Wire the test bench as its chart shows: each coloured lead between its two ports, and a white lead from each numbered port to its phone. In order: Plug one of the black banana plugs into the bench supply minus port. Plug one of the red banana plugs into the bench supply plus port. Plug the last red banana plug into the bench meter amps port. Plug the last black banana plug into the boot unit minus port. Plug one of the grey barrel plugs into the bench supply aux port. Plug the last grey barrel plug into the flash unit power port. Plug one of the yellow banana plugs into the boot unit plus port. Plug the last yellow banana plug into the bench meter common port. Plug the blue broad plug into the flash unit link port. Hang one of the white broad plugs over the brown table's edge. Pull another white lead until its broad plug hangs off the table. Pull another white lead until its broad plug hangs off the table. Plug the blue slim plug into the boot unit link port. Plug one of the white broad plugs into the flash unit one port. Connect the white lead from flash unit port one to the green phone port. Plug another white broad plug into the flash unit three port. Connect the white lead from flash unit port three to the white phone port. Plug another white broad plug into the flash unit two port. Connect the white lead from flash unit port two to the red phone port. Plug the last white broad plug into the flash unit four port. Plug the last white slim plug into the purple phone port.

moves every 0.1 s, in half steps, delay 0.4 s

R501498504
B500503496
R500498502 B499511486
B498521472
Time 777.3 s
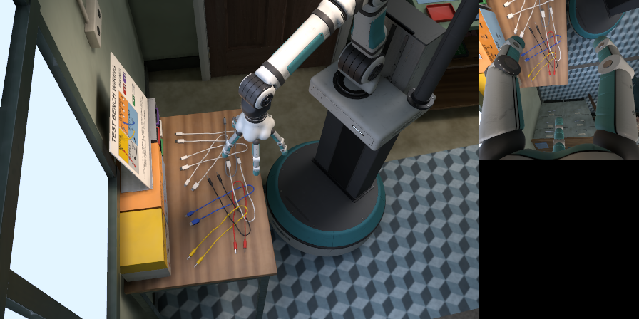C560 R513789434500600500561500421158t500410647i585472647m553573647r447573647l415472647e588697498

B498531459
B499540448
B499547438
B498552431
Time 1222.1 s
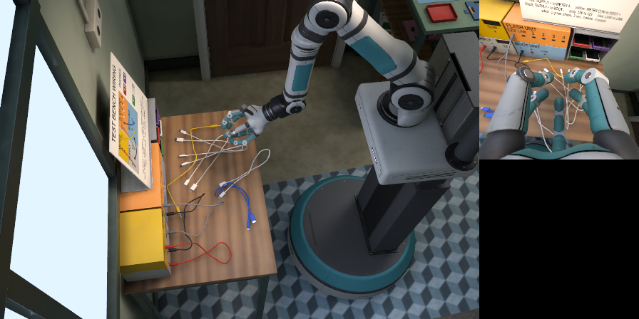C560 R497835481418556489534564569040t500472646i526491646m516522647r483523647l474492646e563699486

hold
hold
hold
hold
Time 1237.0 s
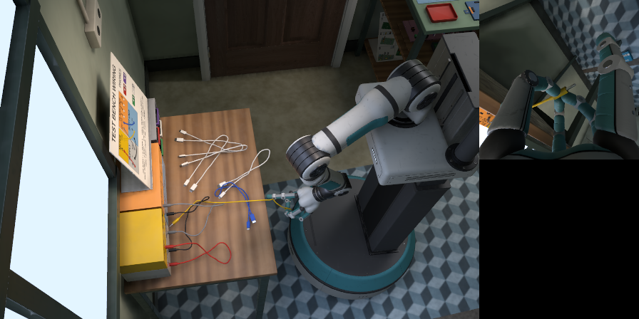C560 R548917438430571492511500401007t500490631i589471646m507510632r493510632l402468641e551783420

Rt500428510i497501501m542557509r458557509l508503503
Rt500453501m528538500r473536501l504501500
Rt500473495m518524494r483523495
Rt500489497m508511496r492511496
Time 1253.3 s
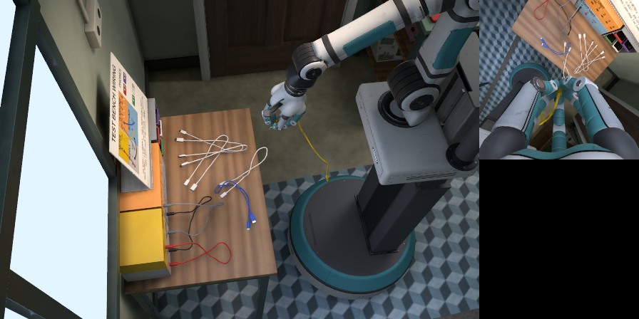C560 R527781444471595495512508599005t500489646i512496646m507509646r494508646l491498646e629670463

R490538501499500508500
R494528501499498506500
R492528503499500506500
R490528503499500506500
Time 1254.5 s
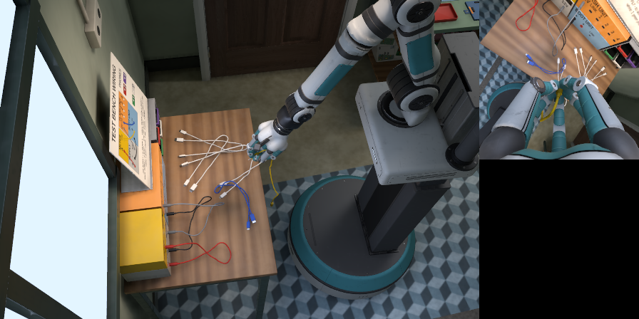C560 R514820442452587491509515598005t500489646i512496646m507509646r494508646l491498646e588678456

R412578491496502534500
R410576491496504536500
R410576493495504538500
R412576493495502540500
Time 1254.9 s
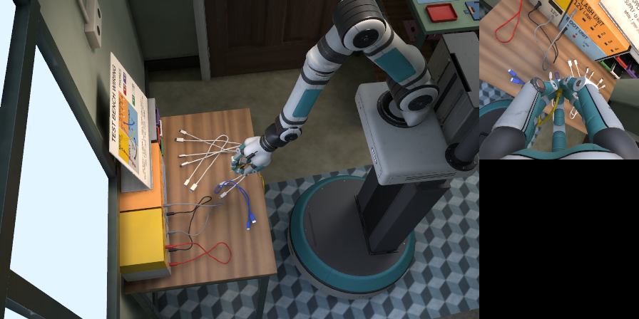C560 R497840440437577490509520598005t500489646i512496646m507509646r494508646l491498646e562697451

R414574491495502538500
R428564493497502528500
R442552495498500520500
R448544496499500512500
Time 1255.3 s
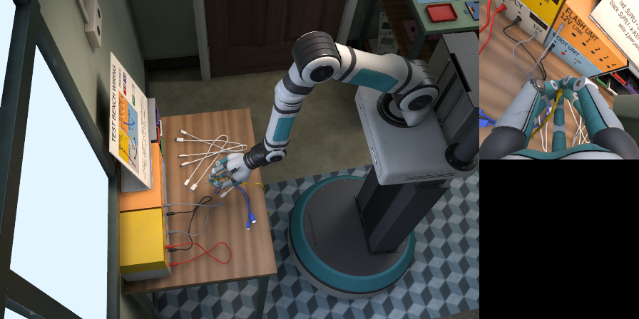C560 R476856438419558489505525597005t500489646i512496646m507509646r494508646l491498646e544724448

R450544496497500506500
R450544496
R454544496500500502500
R462534497
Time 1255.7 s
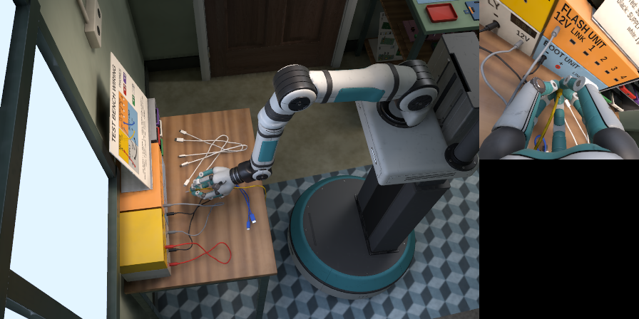C560 R461870436410542489501527596005t500489646i512496646m507509646r494508646l491498646e538746447

R474524499
R486512500
hold
hold
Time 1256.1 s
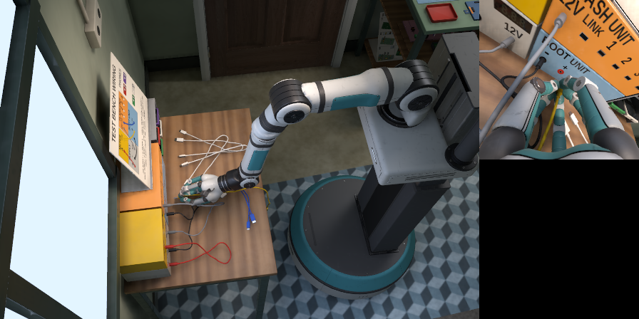C560 R451879435409540489501528596005t500489646i512496646m507509646r494508646l491498646e537756447

hold
hold
hold
hold
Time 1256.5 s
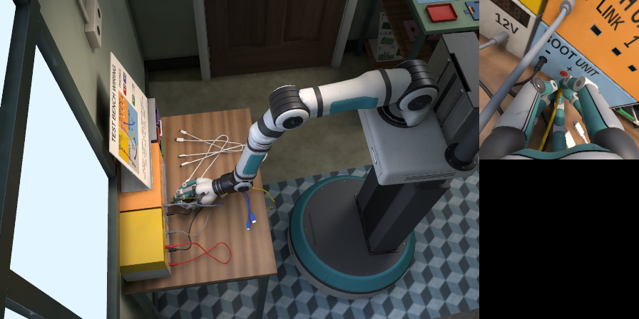C560 R447883435409540489501528596005t500489646i512496646m507509646r494508646l491498646e537761447

hold
hold
hold
hold
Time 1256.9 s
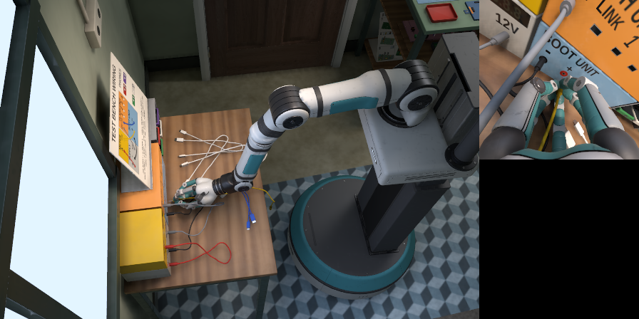C560 R447882435409540489501528596005t500489646i512496646m507509646r494508646l491498646e537761447

R498498502500500502500
R494498501497498506500
R492500503497498506500
R492498503497500506500
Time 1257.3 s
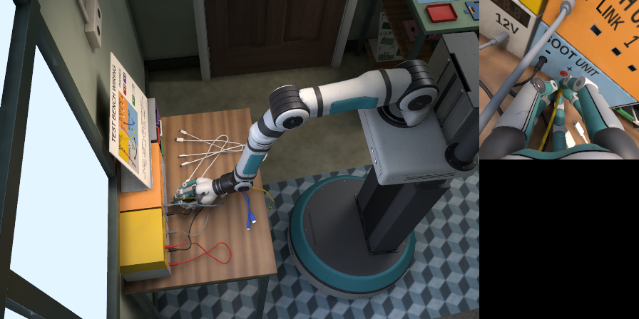C560 R447882435409540489501528596005t500489646i512496646m507509646r494508646l491498646e537761447

R492498501500500504500
R492498499
R490498501
R492500501
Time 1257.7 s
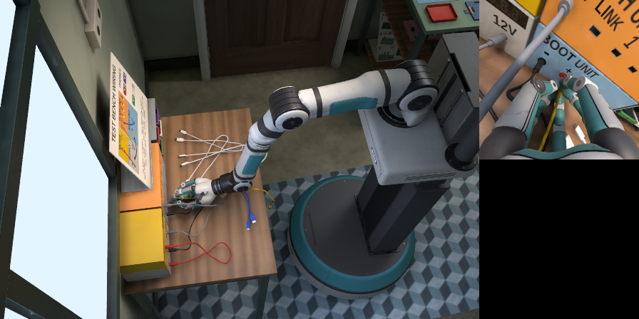C560 R445883435408536488499529596005t500489646i512496646m507509646r494508646l491498646e537764448

R490502501
R488502501
hold
hold
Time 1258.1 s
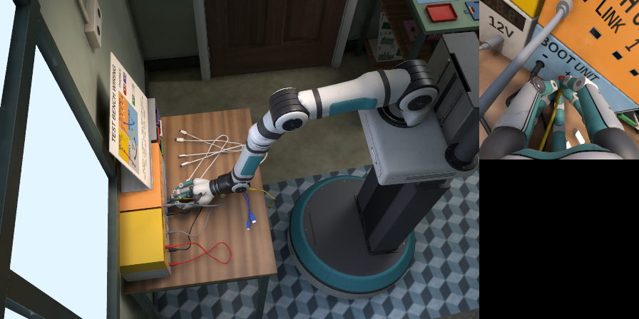C560 R444883434407536488498529596005t500489646i512496646m507509646r494508646l491498646e538765448

hold
hold
R492498501
R488498501
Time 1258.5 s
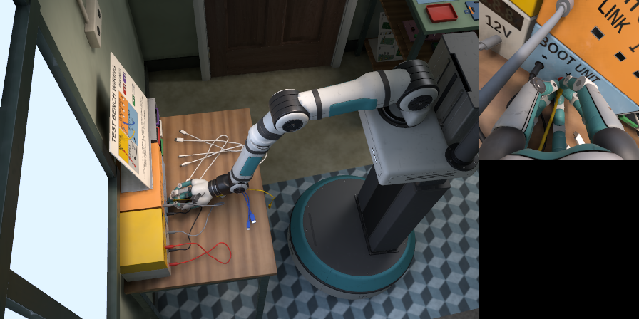C560 R443883434407535488498529596005t500489646i512496646m507509646r494508646l491498646e538766448

R486498500
R484498502
R480498501
R478498499
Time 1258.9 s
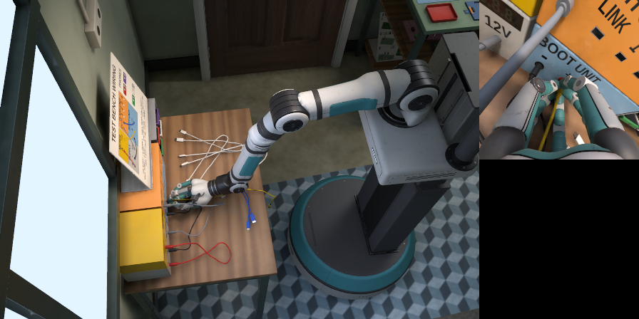C560 R442883434407536488498529596005t500490646i512496646m507509646r494508646l491498646e538766448

hold
hold
hold
R494498501
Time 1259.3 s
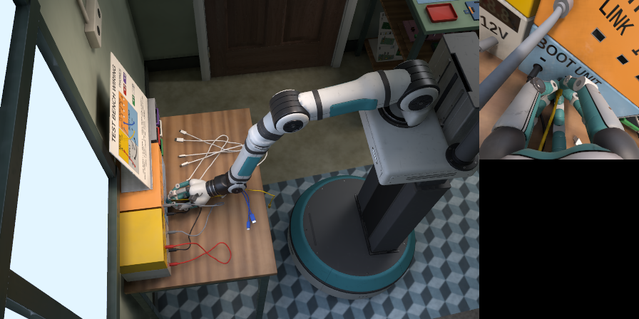C560 R441883434407536488498529596005t500490646i512496646m506509646r494508646l490498646e538767448

R502498502m490486489
R504498502t500507495i490504493m494491493r507490492l511502492
Rt500497499i501500498m501501498r499501498l498499498
Rt500490500i508498500m506507500r494509500l490496500
Rt500489501i509498501m507509501r493510501l489496501
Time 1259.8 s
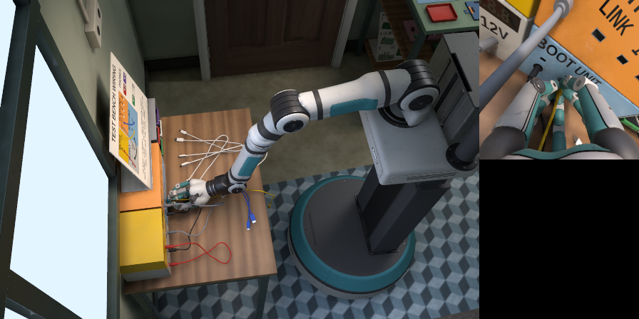C560 R441883434407536488498529596005t500490646i512496646m506509646r494508646l490498646e538767448

Rt500490501i509498502m506508502r493510501l489495502
Rt500496501i505499502m503504502r497505501l491496502
Ri501500500m501501500r499501500l492497501
R504498502t500499500i502499500m501501500r499501500l491498501
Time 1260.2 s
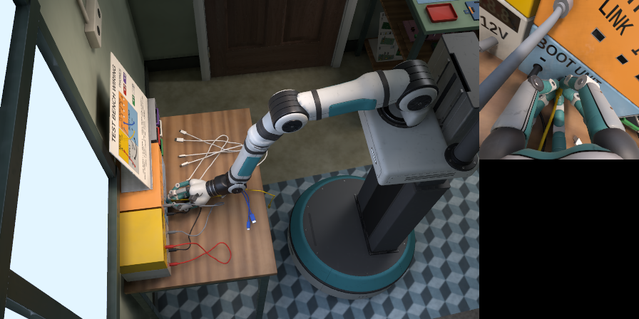C560 R441883434407535488498529596011t500486646i514495645m508511645r493510645l488497645e538767448

R516496504t500495500i505498500m503504500r497504500l488497501
R529490508l487497501
R543482511
R555474515l491499502
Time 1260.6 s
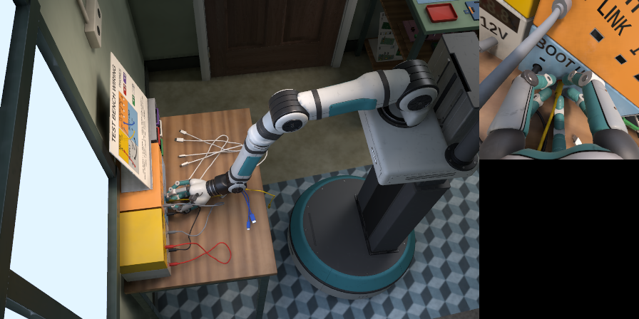C560 R441883434407536488498529596030t500477647i521493647m513518647r487519647l480492646e538766448

R562458518500500496500l495500501
R568444519501498490500l503501501
R580430522509496489500l507502500
R594428524522490487500l508502500
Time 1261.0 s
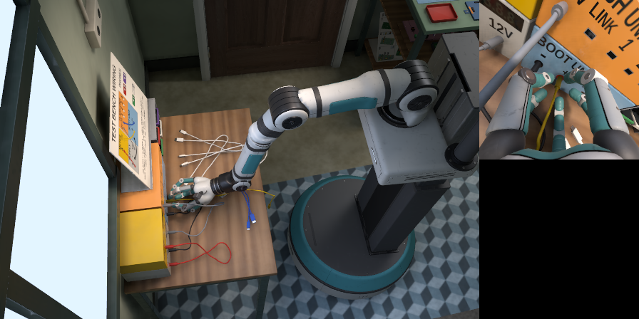C560 R446881435407536488499529596038t500473647i526492647m516522647r484522647l470489646e537762449

R604452521546476488500l505501499
R611480518570462489500
R607502513582452490500
R602510509586444491500
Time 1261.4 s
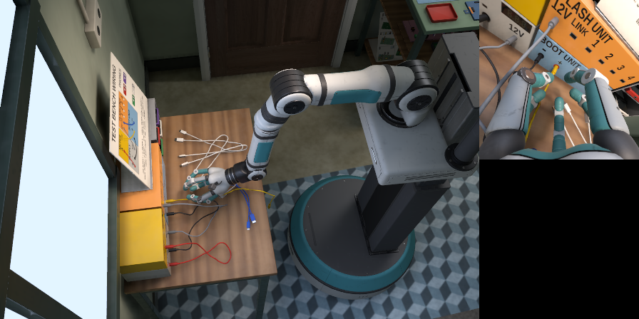C560 R462870439410542488499526597039t500472647i526491647m516522647r484522647l469490647e538744450

R600516508584440490500
R599516510582438490500
R599516510578436492500
R599514510576434491500
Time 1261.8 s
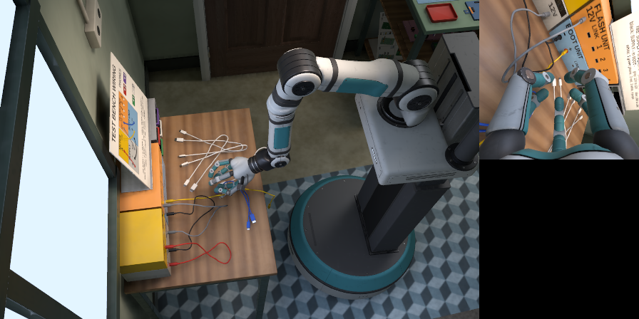C560 R485865443417555488475482595039t500472647i526491647m516522647r484522647l474491647e542729452

R599516510574430489500
R598516508570428489500
R596518508568426488500
R594520510564424488500t500499500i501500500m501501500r499501500l499500500
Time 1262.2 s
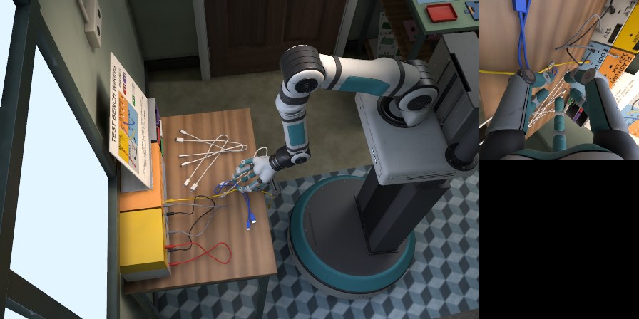C560 R507869445426567489437438547039t500472647i526491647m516522647r484522647l474491646e543726451

R581532510558426489500t500495500i505499500m503504500r497504500l495499500
R565546510549432492500t500492500i508498500m505507500r495506500l492498500
R545558508539446493500t500491500i509497500m505507500r495507500l491497500
R525566507531458496500i506498500l494498500
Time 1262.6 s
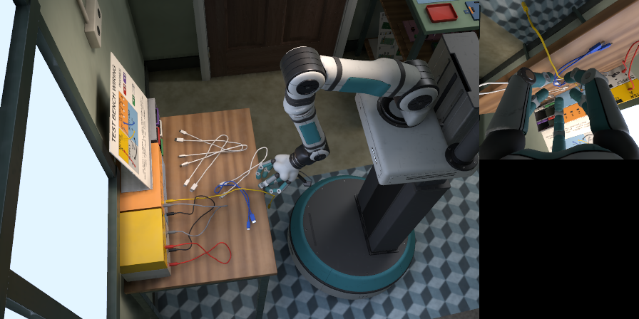C560 R528873447437577491427437473039t500472647i526491647m516522647r484522647l474491646e543726449

R511570505522468499500
R503570506516476500500
R497570506514480500500
R495570505512482501500
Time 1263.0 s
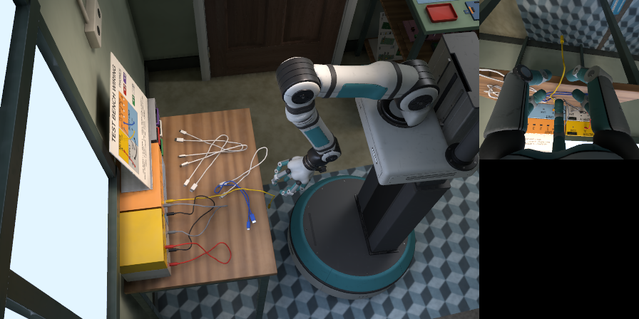C560 R543883449446584493451462421053t500465647i532490647m520528647r480527647l468490646e540736448

R495570505512482503500
R495568505512482503500
R497556506510484503500
R500540504508490503500
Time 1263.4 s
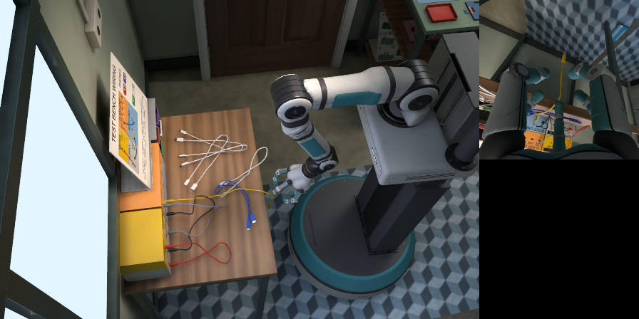C560 R543899450448585494469475408059t500462647i535489647m522530647r478530647l465489646e538752448

R500520502504496500500
R500504500500498500500
hold
hold
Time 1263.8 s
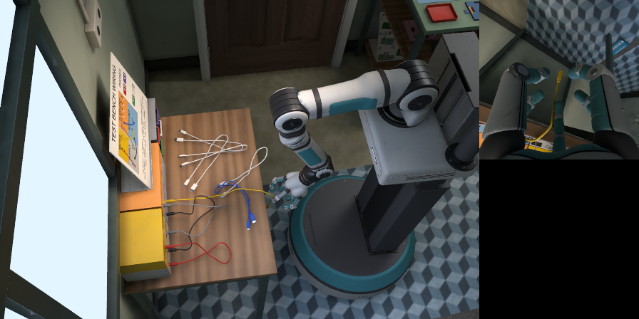C560 R542914451447584494482482403059t500462647i536489647m522530647r478530647l464489646e538767449

hold
hold
hold
R502500496503498504500t500502500i499500500m498498500r501499500l501500500
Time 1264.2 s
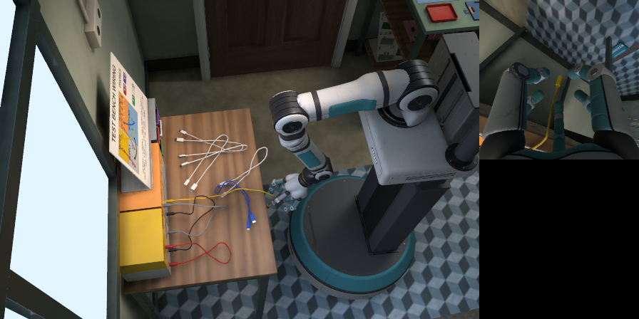C560 R542916451446584494485483403059t500462647i536489647m522530647r478530647l464489646e538770449

R501500490507496509500t500506500i495501500m496495500r503496500l504501500
R498506486507496511500
R488512486507496511500t500506500i495502500m496495500r503496500l504501500
R481520492505496507500t500506500i495502500m497496500r503496500l505501500
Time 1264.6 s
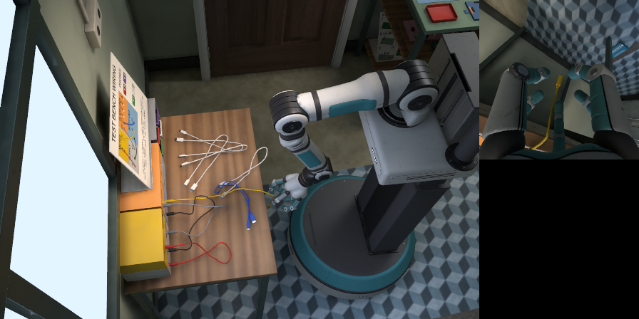C560 R542916451446584494485483403059t500462647i536489647m522530647r478530647l464489646e538769449

R472522497i495502500r503496500l504502500
R470524500l504502500
R470524500t500503499i496501499m497496498r502496499l504501499
R474520499t500500499i499500500m500499500r501499500l502501500
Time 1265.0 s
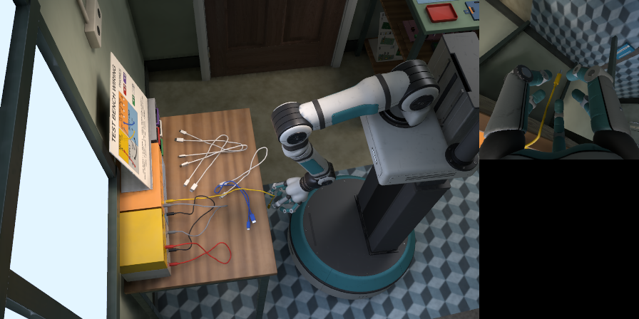C560 R541918448441580496489487401048t500468647i531490647m518525647r481527647l468490646e540774441

R480516500l501500500
R490508501t500499500
hold
Rm500501500
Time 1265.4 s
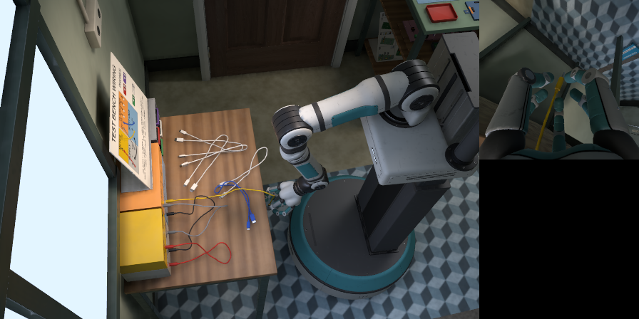C560 R533924447440580497490488401038t500473647i526492646m516521646r484522646l473491646e541778442

hold
hold
R506498501t500503500i497501500m497496500r502497500l503501500
R510498501t500504500i495502500r503496500l504501500
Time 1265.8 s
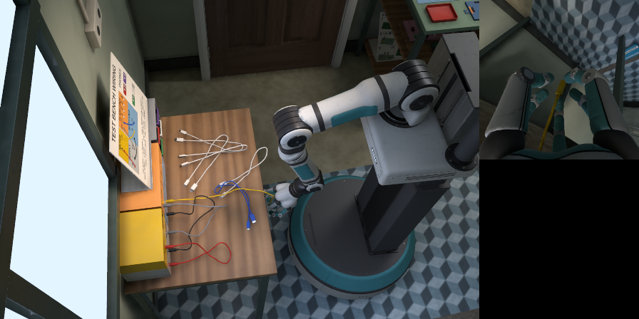C560 R531926447440580497490488401039t500473646i526491647m516522647r484522647l473491646e541778443

Rt500504500m497495500r503496500l504501500
Rt500504500i495502500m496495499r503496500l504501500
Rt500504500i495502500m496495500r503496500l504501500
Rt500504500i495502500m497495500r503495500l504502500
Rt500504500i495502500m497496500r503495500l505502500
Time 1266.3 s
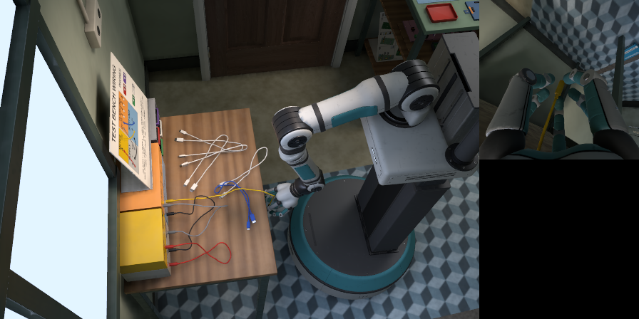C560 R532926447440580497490488401033t500476646i523492647m514519647r486520647l476492646e541778442

Rt500504500i494501499m497495499r503495499l505502500
Rt500504500i494501500m496495500r504495500l505501500
Rt500504500i495501500r503496500l505501500
Rt500504500i495502500m497496500r503496500l505502500
